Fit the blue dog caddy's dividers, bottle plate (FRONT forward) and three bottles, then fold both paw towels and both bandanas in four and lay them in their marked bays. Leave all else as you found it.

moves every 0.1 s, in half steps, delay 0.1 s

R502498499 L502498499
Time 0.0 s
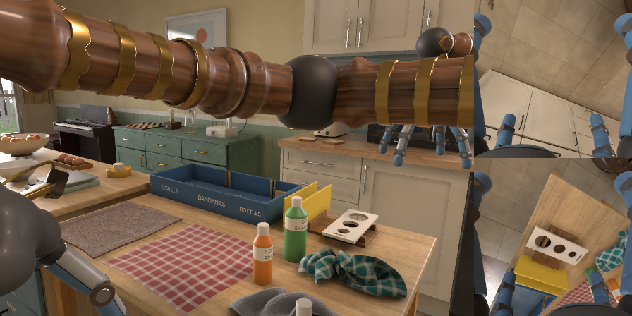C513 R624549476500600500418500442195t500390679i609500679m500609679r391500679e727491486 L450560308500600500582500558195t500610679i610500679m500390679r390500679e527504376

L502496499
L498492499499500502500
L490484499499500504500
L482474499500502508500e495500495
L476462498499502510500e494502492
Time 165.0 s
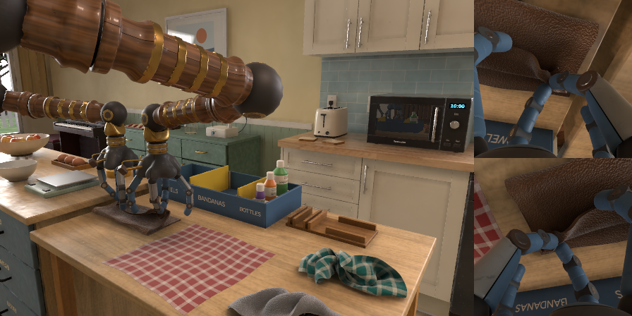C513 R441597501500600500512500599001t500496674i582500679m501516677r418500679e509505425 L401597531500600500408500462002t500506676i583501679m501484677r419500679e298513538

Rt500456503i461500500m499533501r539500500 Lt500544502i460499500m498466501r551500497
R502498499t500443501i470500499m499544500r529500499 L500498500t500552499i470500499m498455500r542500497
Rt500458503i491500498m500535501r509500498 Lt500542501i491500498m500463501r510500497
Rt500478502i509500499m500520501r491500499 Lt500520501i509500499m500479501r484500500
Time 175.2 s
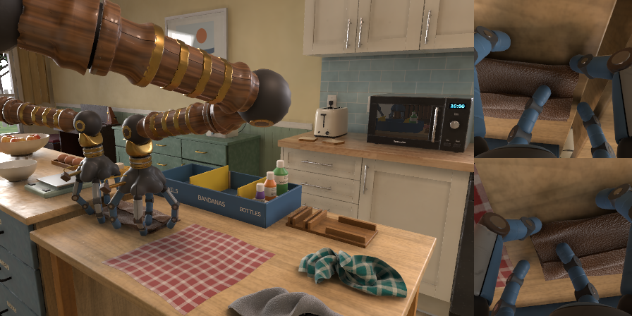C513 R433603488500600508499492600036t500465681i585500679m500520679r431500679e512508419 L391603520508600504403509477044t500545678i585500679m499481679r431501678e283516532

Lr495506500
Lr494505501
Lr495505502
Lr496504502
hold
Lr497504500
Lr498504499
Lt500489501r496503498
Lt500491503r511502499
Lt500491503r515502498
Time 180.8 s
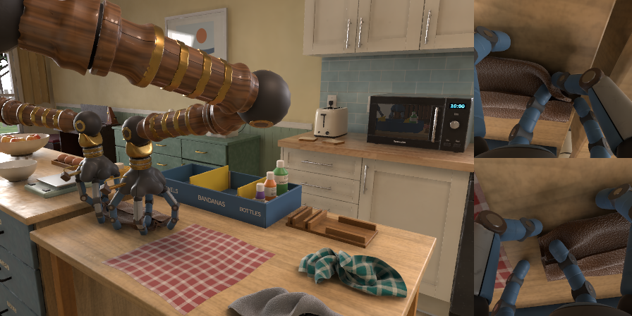C513 R433604488500600508499492600025t500463677i585500679m500508673r431500679e512508419 L390604520508600502404508475004t500510677i585500679m500486677r442502679e282516531

Rt500493503m500510504 Lr493496499
Rt500501504m500511504 Lr492495498
Rt500509503m500511504
Rm500509503 Lr495500500
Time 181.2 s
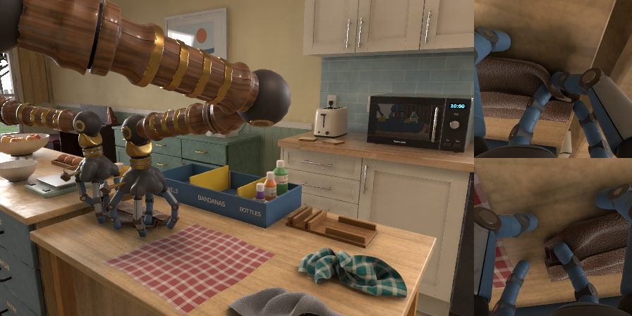C513 R433603488500600508499492600040t500460680i585500679m500519677r431500679e512508419 L390603520508600502404509475004t500510677i585500679m500486677r438496677e282516531

Rt500505500 Lr498504502
Lr503508503
Lr506511502
Lr507511502
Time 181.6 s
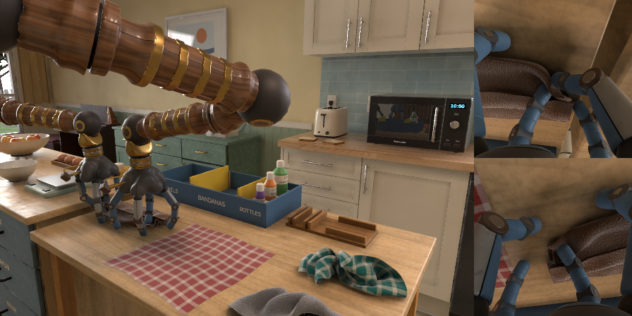C513 R433603488500600508499492600039t500464680i585500679m500523678r431500679e512508419 L390603520508600502404508475004t500510677i585500679m500486677r440501680e282516531

R500502500 Lr506508500
Lr502503499
Lr497497498
R501500498 Lr494490498
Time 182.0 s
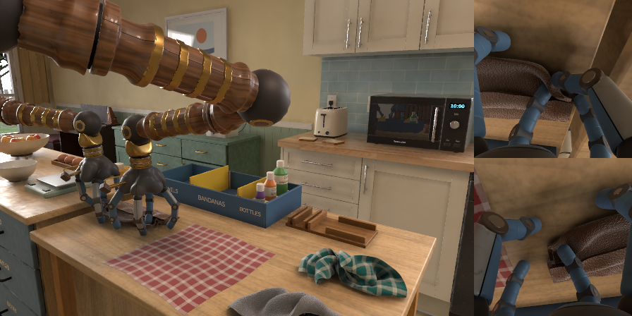C513 R433603488500600508499492600039t500464680i585500679m500523678r431500679e512508419 L390603521508600502404508475005t500510677i585500679m500486677r446507679e282516531

Lr494489498
Lr492489498
Lr496498500
Lr499504501
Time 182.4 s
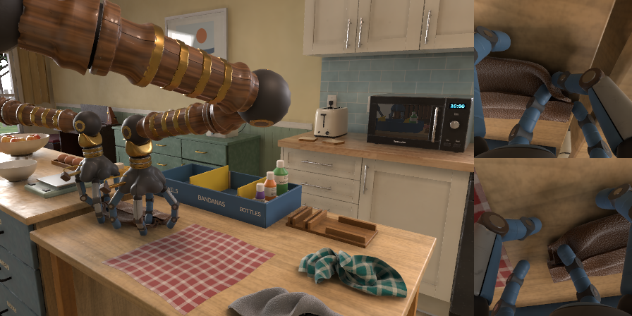C513 R433603488500600508499492600039t500464680i585500679m500523678r431500679e512508419 L390604521508600502404509475004t500510677i585500679m500486677r438493677e282516531

L501500498r502506502
R500500500 Lr504510502
R499500502 Lr505511502
R500500506498500499500 Lr504511502
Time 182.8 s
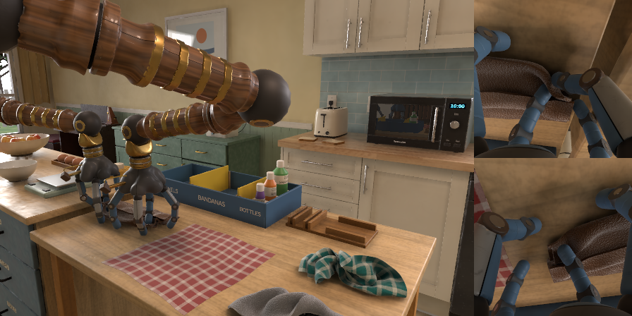C513 R433603488500600508499492600039t500465680i585500679m500523678r431500679e512508419 L390603521508600502404508475004t500510677i585500679m500486677r442502679e282516531

R500500506 Lr501507501
R500498506498500499500 Lr496501500
R499498504498500499500 Lr493495498
R499498504498500499500 Lr494490498
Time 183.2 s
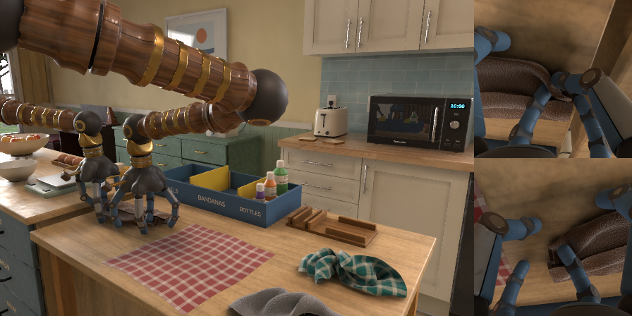C513 R433603490500600506499494600039t500465680i585500679m500523678r431500679e511508421 L390603521508600502404508475005t500510677i585500679m500486677r444504680e282516531

Lr494489497
Lr493490497
Lr497498499
Lr501504501
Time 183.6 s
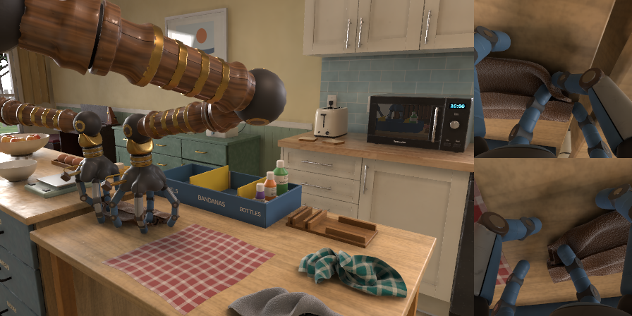C513 R433603490500600506499494600039t500465680i585500679m500523678r431500679e510508422 L390604521508600502404509475004t500510677i585500679m500486677r437492677e282516531

Lr504510503
Rt500509502 Lr506511503
Lr506511502
Rt500512500 Lr505510501
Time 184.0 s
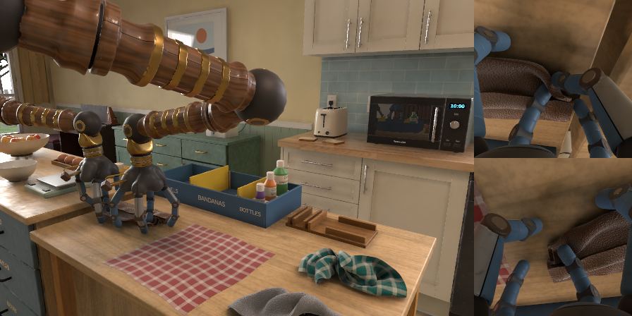C513 R433603490500600506499494600033t500471682i585500679m500523678r431500679e511508421 L390604521508600502404508475004t500510677i585500679m500486677r443503680e282516531

Rt500512497 Lr501506501
Lr496500500
Lr492494499
Lr494489498
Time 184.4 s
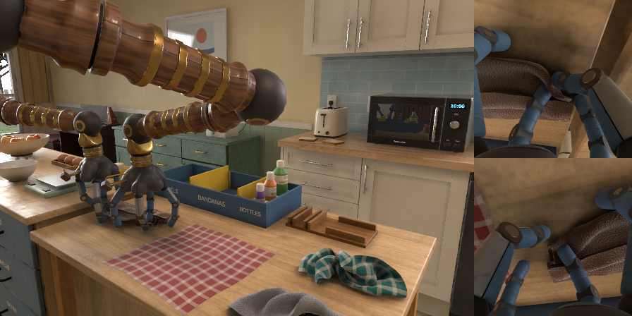C513 R433603490500600506499494600021t500482679i585500679m500523678r431500679e511508421 L390603521508600502404508475004t500510677i585500679m500486677r444504680e282516531

Lr494489497
Lr493490497
Lr498500500
Lr501505502
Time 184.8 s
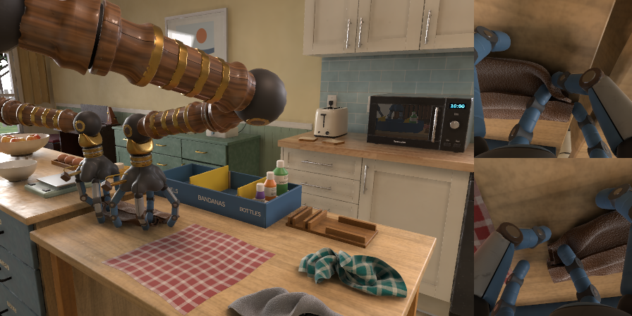C513 R433603490500600506499494600021t500483679i585500679m500523678r431500679e511508421 L390604521508600502404509475004t500510677i585500679m500486677r437492677e282516531

Lr503508502
Lr505511502
Lr505511502
Lr504511501
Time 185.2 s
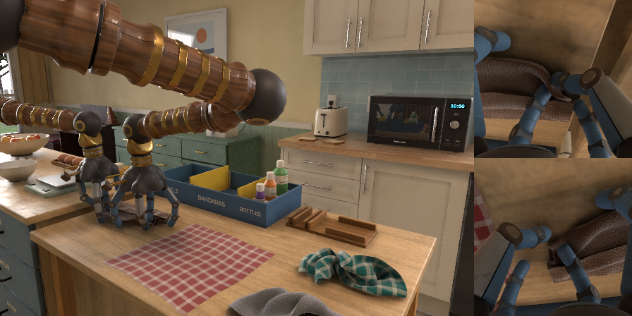C513 R433603490500600506499494600021t500483679i585500679m500523678r431500679e511508421 L390604521508600502404508475004t500510677i585500679m500486677r443503680e282516531

Lr500506501
Rt500504500m500495500 Lr495500499
Rt500519491m500489497 Lr493494498
Rt500520490m500489496 Lr494489498
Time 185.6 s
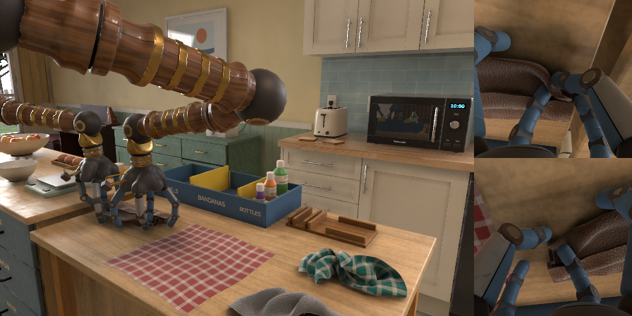C513 R433603490500600506499494600017t500485679i585500679m500521678r431500679e511508421 L390603521508600502404508475004t500510677i585500679m500486677r445505679e282516531

Rt500518489m500488494 Lr493489498
Rm500488494 Lr492491498
Lr497500500
Rm500488494 Lr501505501
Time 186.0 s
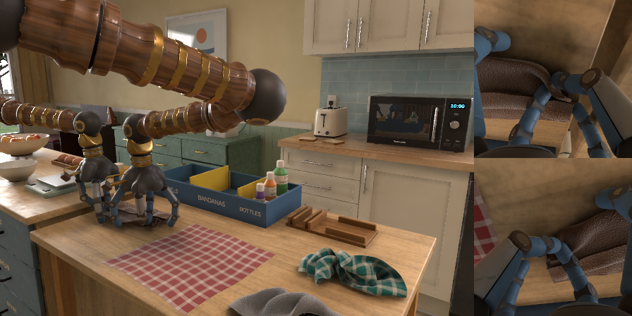C513 R433603490500600506499494600000t500501671i585500679m500515677r431500679e511508421 L390604521508600502404509475004t500510677i585500679m500486677r436492677e282516531

Rt500507494 Lr506511503
Rt500506495m500487493 Lr506511503
Lr506511502
Lr504509501
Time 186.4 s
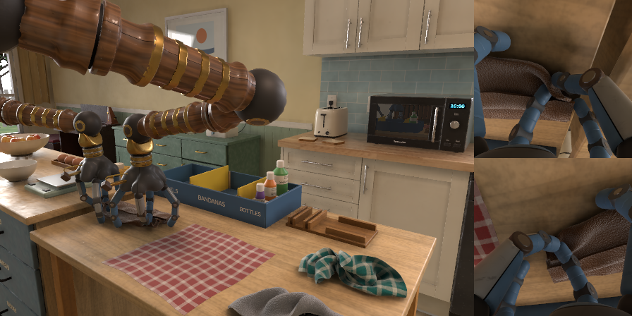C513 R433603490500600506499494600000t500500672i585500679m500514677r431500679e511508421 L390603521508600502404508475004t500510677i585500679m500486677r443503680e282516531

Lr500505500
Lr495499499
Rt500507494 Lr494493498
R501500496m500487493 Lr494489498
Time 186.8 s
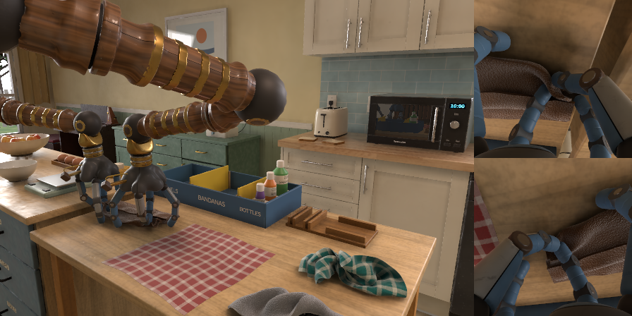C513 R433603490500600506499494600000t500500671i585500679m500514677r431500679e511508421 L390604521508600502404508475005t500510677i585500679m500486677r444503679e282516531

R500500492t500508494 Lr494489497
R499500487 Lr493491498
R500500484t500509493m500487492 Lr498501500
R498500483 Lr501506502
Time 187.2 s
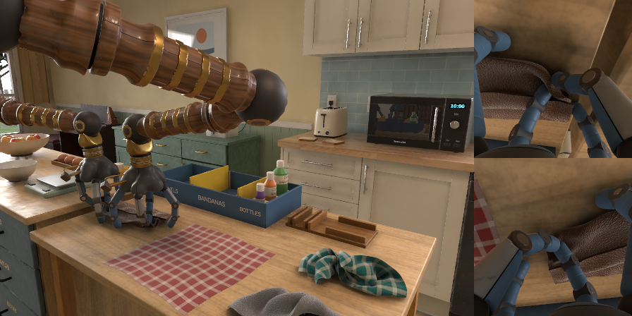C513 R433603489500600506499494600000t500500671i585500679m500514677r431500679e511508420 L390604521508600502404509475004t500510677i585500679m500486677r437492677e282516531

R498500483 Lr504509502
R500500484 Lr506511503
R500500484 Lr506511502
R498500483 Lr504510502
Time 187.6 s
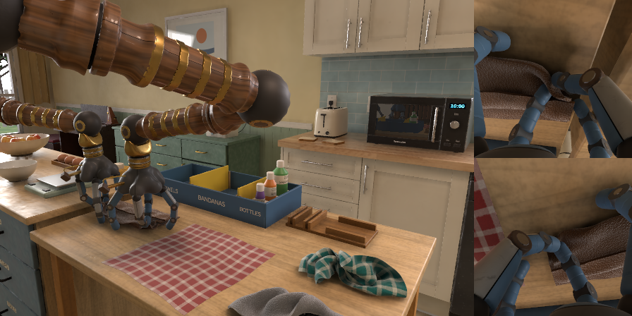C513 R433603485500600506499494600000t500500671i585500679m500514677r431500679e512508419 L390603521508600502404509475004t500510677i585500679m500486677r443503680e282516531

R498500483t500508494e503496497 Lr500506500
R500502484 Lr495500499
R500500484 Lr494494498
R498500483t500507494 Lr494489498
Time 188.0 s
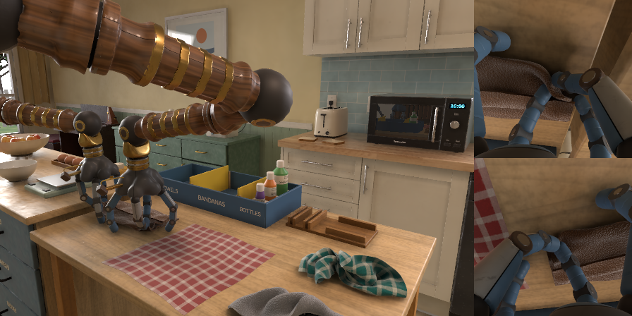C513 R433603482500600506499494600000t500500671i585500679m500514677r431500679e513508417 L390604521508600502404508475005t500510677i585500679m500486677r444504679e282516531

R498500483 Lr494489497
R500494485 Lr492490498
R501484488t500508494 Lr498500500
R500476494t500509493 Lr501506502
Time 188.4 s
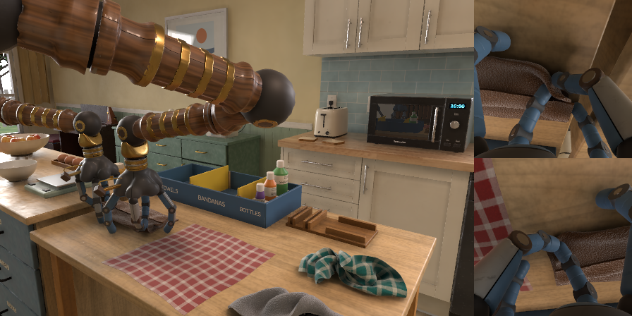C513 R432602480500600506499494600000t500500671i585500679m500514676r431500679e514508416 L390604521508600502404509475004t500510677i585500679m500486677r437492677e282516531

R499472496 Lr504509502
R501468498 Lr506511503
R501468498e505476505 Lr506511502
R501472498e503480505 Lr504510501
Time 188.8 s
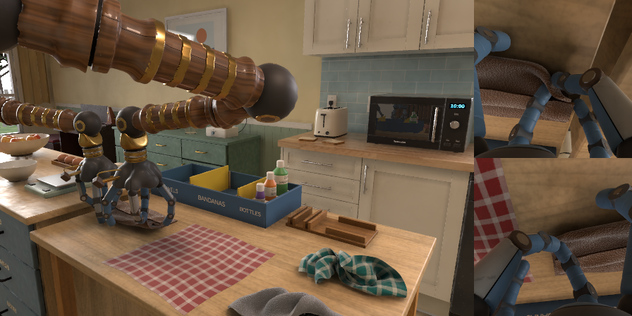C513 R432596480500600506499494600000t500500671i585500679m500514677r431500679e515505416 L390604521508600502404509475004t500510677i585500679m500486677r442501680e282516531

R501478498t500509493 Lr500506500
R501488498 Lr495499499
Rt500508494 Lr494493498
Lr494489498
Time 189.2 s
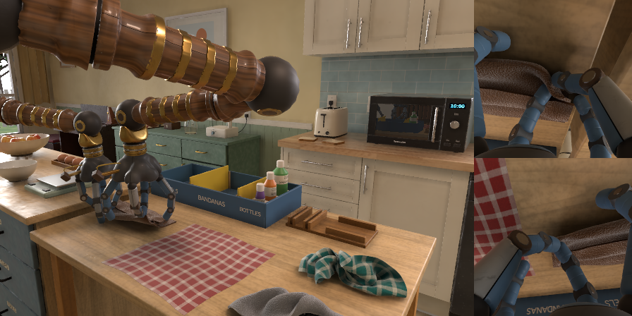C513 R432592480500600506499494600000t500500671i585500679m500514677r431500679e515502416 L390604521508600502404508475004t500510677i585500679m500486677r445505679e282516531

Rt500508494 Lr493489497
Rt500502497m500499500 Lm500513492r492491498
Rt500489504m500506502 Lr498501501
Rt500489504 Lr502506502
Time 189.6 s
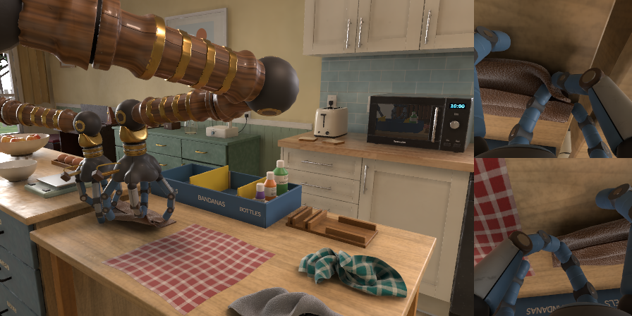C513 R432592480500600506499494600000t500498671i585500679m500515677r431500679e515502416 L390604521508600502404509475004t500510677i585500679m500486677r436492677e282516531

Rt500489504 Lr506511503
Rt500488503 Lr506511502
Rt500488503 Lr506511502
Rt500488502 Lr503509501
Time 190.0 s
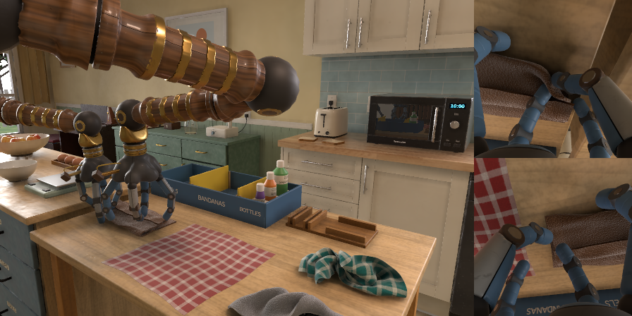C513 R432592480500600506499494600018t500482677i585500679m500520679r431500679e515502416 L390603521508600502404509475004t500510677i585500679m500486677r444503680e282516531

Rt500488502 Lr499504500
Rt500488500 Lr494498498
Rt500489499 Lr494492498
Rt500488499 Lr494489498
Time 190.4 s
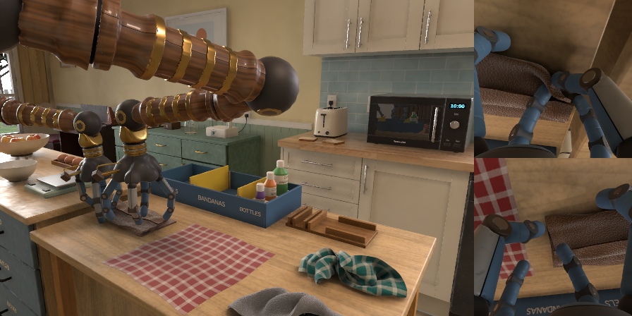C513 R432592480500600506499494600033t500467678i585500679m500520679r431500679e515502416 L390604521508600502404508475004t500510677i585500679m500486676r443503679e282516531

Rt500485501 Lr492489498
Lr493493499
Lr499502501
R500500500 Lr503508502
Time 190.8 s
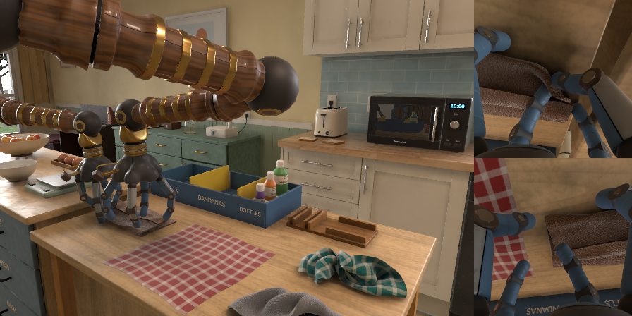C513 R432592480500600506499494600047t500453679i585500679m500520679r431500679e515502416 L390604521508600502404509475004t500510677i585500679m500486677r436492677e282516531

R498504506498500501500 Lr506511503
R497508512496500501500 Lr506511502
R496510515 Lr506511501
R497510520498500499500
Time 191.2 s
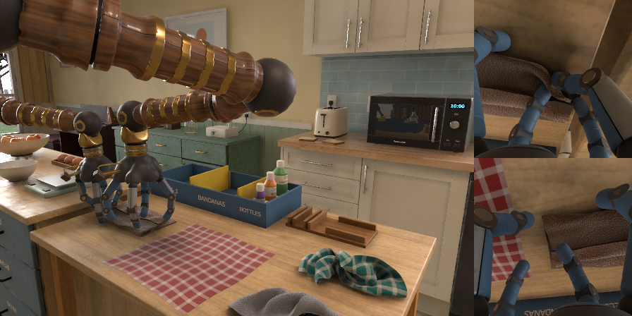C513 R432594482500600504499496600048t500453679i585500679m500520679r431500679e514503418 L390603521508600502404508475004t500510677i585500679m500486676r443502680e282516531

R497512520496500499500 Lr499504499
R497512518496500499500 Lr493497498
R495512517498500501500 Lr494490498
R497512512 Lr493489498
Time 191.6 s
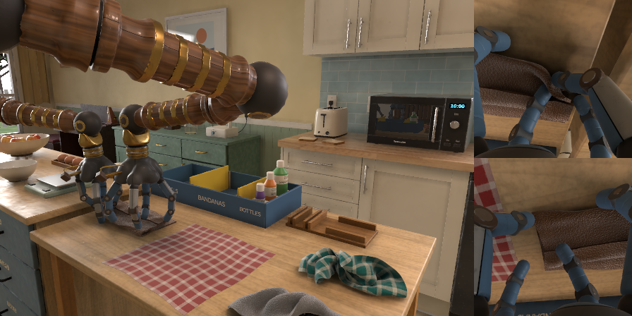C513 R431597487500600500499500600048t500453679i585500679m500520679r431500679e510505423 L390604521508600502404508475004t500510677i585500679m500486676r444502678e282516531

R501512504500500500500 Lr491489499
R501512498 Lr494496500
R499514498 Lr499503501
R499514498e497502505 Lr503508502
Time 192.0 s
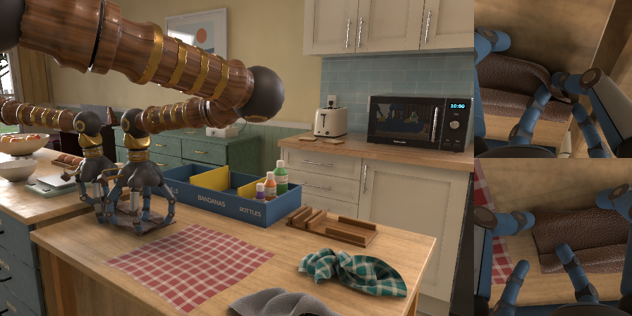C513 R431600488500600500499500600048t500453679i585500679m500520679r431500679e510507423 L390604521508600502404509475004t500510677i585500679m500486676r437493678e282516531

R501514498 Lr507511502
R501510498 Lr506511502
R501508496 Lr506511501
Lr502507501
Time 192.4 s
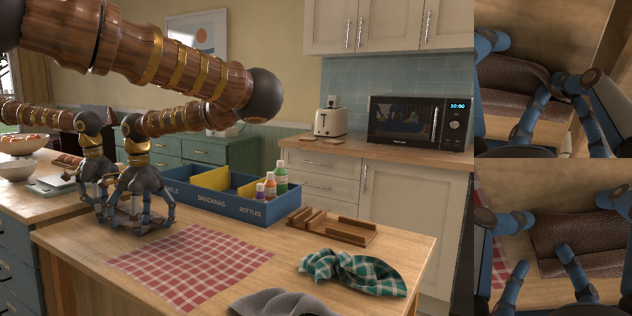C513 R431603488500600500499500600047t500453679i585500679m500520678r431500679e509507423 L390603521508600502404508475004t500510677i585500679m500486676r445505680e282516531

Lr497501500
Lr492494498
R499502498 Lr494489498
Rt500505500 Lr494489498
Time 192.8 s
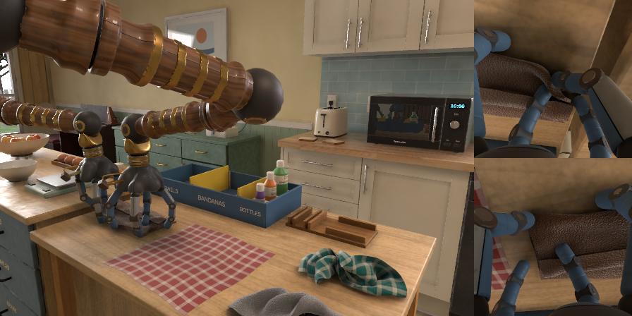C513 R431603488500600501499499600047t500453679i585500679m500519678r431500679e509507423 L390604521508600502404508475004t500510677i585500679m500486676r442500678e282516531

Rt500509503 Lr492490498
Rt500509503 Lr497499500
Rt500509503 Lr501505501
Rt500510501 Lr503507502
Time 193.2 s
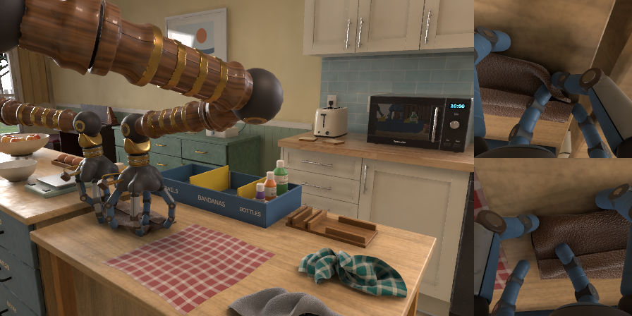C513 R431603488500600500499500600038t500462682i585500679m500520678r431500679e509507424 L390604521508600502404509475004t500510677i585500679m500486676r438494678e282516531

Rt500513500 Lr505511502
Rt500515497 Lr505511502
Rt500514497 Lr504511501
Lr501507500
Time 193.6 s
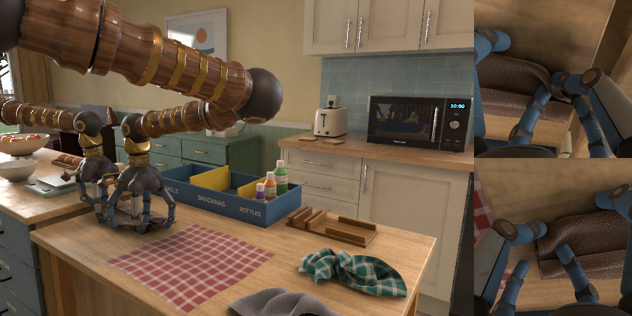C513 R431603488500600500499500600021t500478680i585500679m500519678r431500679e509507424 L390603521508600502404508475004t500510677i585500679m500486676r444505680e282516531

R501502496 Lr497501499
Lr493495498
Lr494489498
Lr493489498
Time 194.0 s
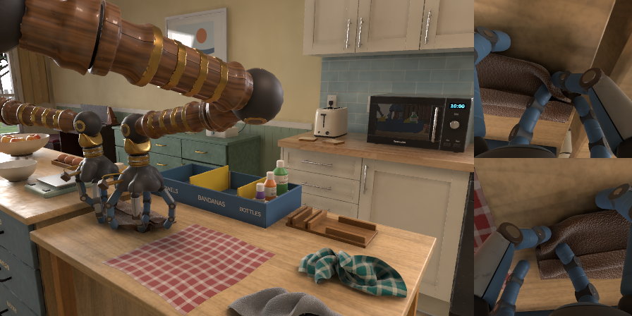C513 R431603488500600500499500600017t500482679i585500679m500519678r431500679e509507423 L390604521508600502404508475004t500510677i585500679m500486676r442500678e282516531

Rt500504500m500494500 Lr492490499
Rt500519491m500487494 Lr497499501
Rt500520490m500487493 Lr501505502
Rt500519489m500486492 Lr504509502
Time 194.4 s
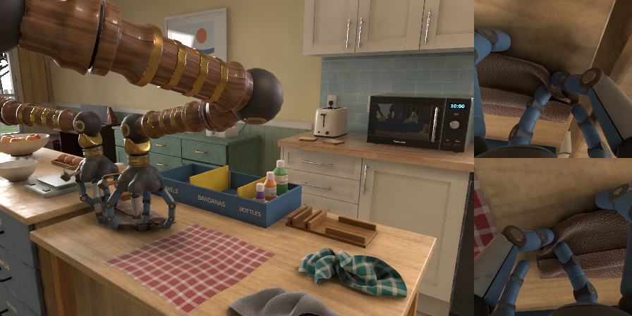C513 R431603488500600501499499600004t500492677i585500679m500515677r431500679e509508423 L390604521508600502404509475004t500510677i585500679m500486676r437494678e282516531

Lr507511501
Rm500487493 Lr507511501
Lr506510500
Lr501505500
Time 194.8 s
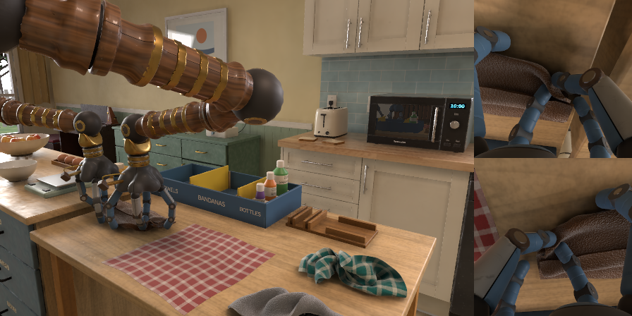C513 R431603488500600501499499600004t500493677i585500679m500516677r431500679e509508423 L390603521508600502404508475004t500510677i585500679m500486676r446506679e282516531

Rt500512493 Lr495499499
Rt500511493 Lr492491498
Lr493489498
Rt500510494 Lr491489499
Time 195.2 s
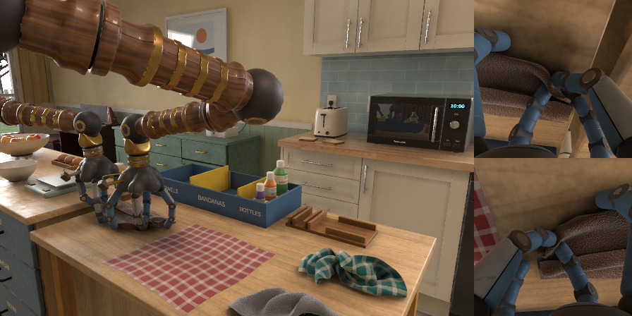C513 R431603488500600500499500600004t500493677i585500679m500516677r431500679e509508423 L390604521508600502404508475004t500510677i585500679m500486676r442499678e282516531

Lr491492500
Lr497501501
Lr503507502
R501498498 L501498498r508511502
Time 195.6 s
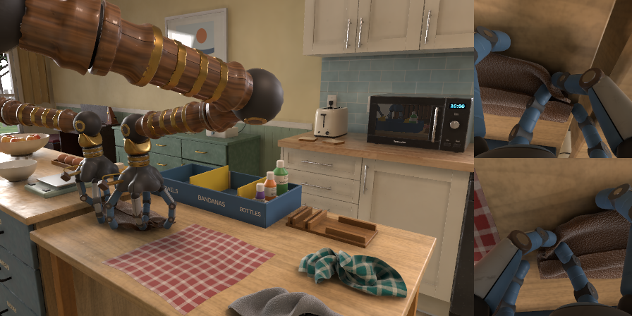C513 R431603488500600500499500600004t500493677i585500679m500516678r431500679e509508423 L390604521508600502404509475004t500510677i585500679m500486676r437495678e282516531

R501496498 L501494498r507511502
R501490498 L501488498499500502500r507511501
R501482498 L501482498499500504500r504507500
R503476497t500510493 L501476498498500506500r500500499
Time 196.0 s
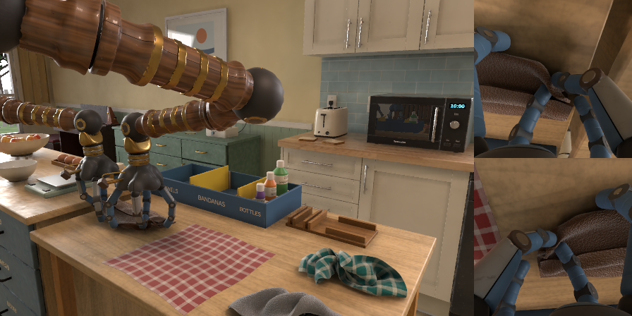C513 R431601488500600500499500600003t500494677i585500679m500517678r431500679e510507423 L390601521507600502403507475004t500510677i585500679m500486676r445508680e283515532

R503474497 L501472496498500508500r496494499
R502474499 L503472497498500508500r495493499
R502474499t500511493 L502472499498500506500r496495500
R502470499 L502470501499500504500
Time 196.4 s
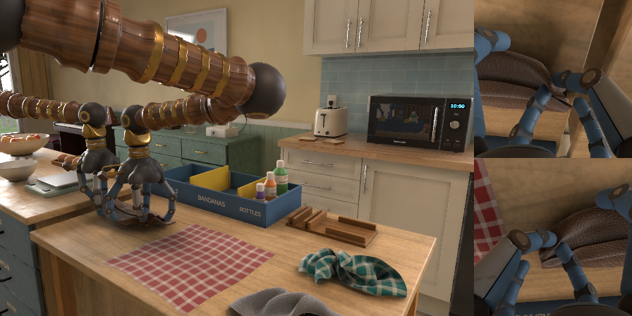C513 R431595488500600501499499600004t500493677i585500679m500517678r431500679e511504423 L390596521502600500403502475004t500511677i585500679m500486676r442501679e286511535

R502466499e503478505 L501466498501500504500
R504462499e505472503 L502460499
R504458499 L502458501
R506456502 L504456501
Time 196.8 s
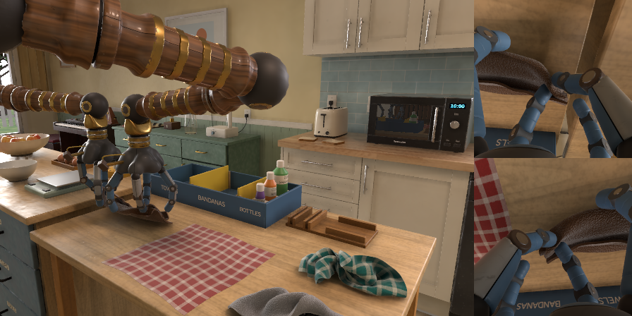C513 R432587488500600501499499600003t500494677i585500679m500517678r431500679e512499423 L390587521500600500403500475004t500510677i585500679m500486676r441501679e288507536

R504456501 L504456501
R506454502 L504456501e508472510
R506456500 L503456503
R506456502 L503454503
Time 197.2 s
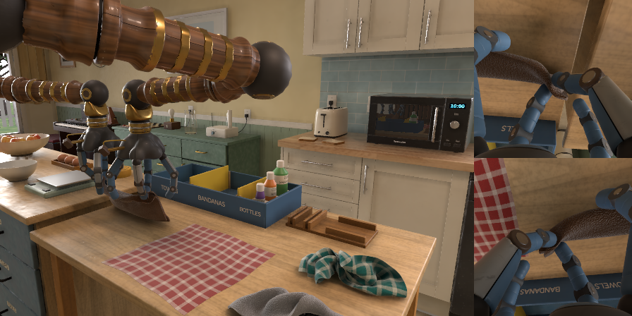C513 R433578489500600501499499600003t500494677i585500679m500517678r431500679e513494423 L391578522500600501403500475004t500510677i585500679m500486676r441501679e288501538

R504458501 L502456501
R504460501e501476504 L502460501
R504466499e501474504 L502466499
R502474499e499484504 L502476499
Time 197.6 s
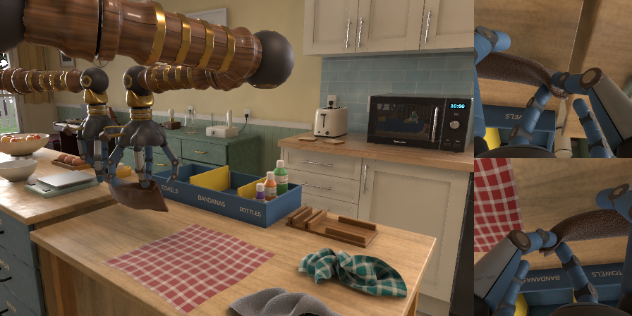C513 R434569490500600500499500600003t500494677i585500679m500517678r431500679e514488423 L391569523500600500403500475004t500510677i585500679m500486676r441501679e289497539

R502484499 L502484499
L501492498
R501498496
hold
